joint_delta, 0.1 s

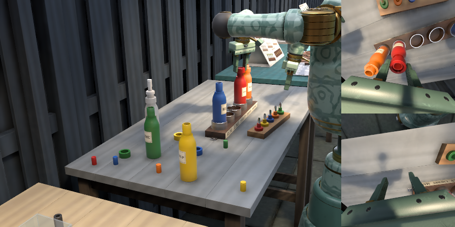R joints 96 50 -120 119 -130 67 -149, 409 -210 99, 16 9 -98, -43 90 1, 57. L joints 94 16 -93 87 114 -99 91, 498 29 213, 12 -4 -99, 19 98 -1, 41. Torso joints 418. Base. Camera -559 1363 593, 71 -62 -32, -67 -74 -5

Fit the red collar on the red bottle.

L483499496497478513494490 B500500500
